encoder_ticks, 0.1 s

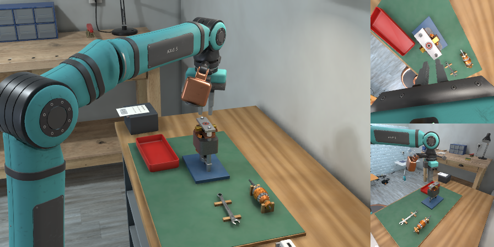R joints -40 3 89 0 88 152, 545 404 233, 0 1 -100, 92 -39 -1, 18. Camera 218 -686 728, 21 88 -43, 97 -24 -1
1596,2084,3056,2052,3050,3783,18

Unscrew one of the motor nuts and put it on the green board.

1604,2091,3071,2046,3029,3843,18
